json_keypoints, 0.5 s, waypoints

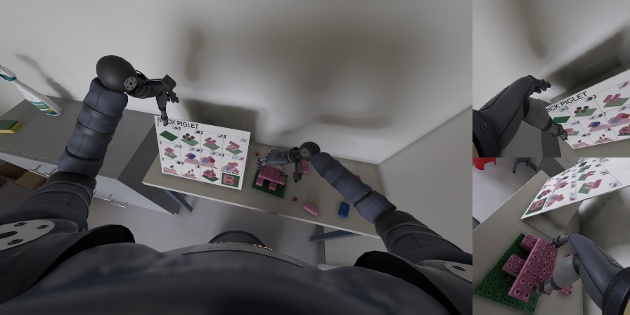R 478 -128 829, 1 0 -100, 26 97 0, 96, tips 15 -9 124, 24 104 125, 7 105 125, -10 42 57, -22 41 52. L 535 282 1111, 0 0 -100, -100 0 0, 96, tips 15 12 123, 21 -106 124, 4 -106 125, -13 -107 122, -28 -104 102. Base. Camera 117 6 1508, 52 5 -85, 9 -100 0
{"right": {"points": [476.4, -128.4, 948.5, 462.5, -184.4, 828.4, 493.0, -72.4, 828.7], "thumb": [14.7, -9.4, 123.5], "index": [23.9, 104.4, 124.6], "middle": [6.5, 104.7, 125.1], "ring": [-9.8, 42.5, 56.6], "little": [-21.7, 41.3, 51.6]}, "left": {"points": [534.9, 282.1, 1230.9, 476.9, 282.1, 1110.9, 592.9, 282.1, 1110.9], "thumb": [15.1, 12.0, 123.1], "index": [21.1, -105.7, 124.2], "middle": [4.0, -106.2, 125.3], "ring": [-12.5, -106.9, 121.5], "little": [-28.1, -104.4, 102.2]}, "base": [0.0, 0.0, 0.000]}

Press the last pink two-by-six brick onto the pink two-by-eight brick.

{"right": {"points": [483.6, -137.7, 978.5, 468.8, -194.0, 858.6, 498.4, -81.9, 858.4], "thumb": [14.8, -12.1, 122.6], "index": [23.8, 106.6, 124.2], "middle": [6.5, 106.7, 125.0], "ring": [-9.7, 40.5, 64.1], "little": [-20.9, 39.4, 58.4]}, "left": {"points": [535.7, 282.1, 1230.3, 477.6, 282.1, 1110.3, 593.6, 282.1, 1110.3]}}
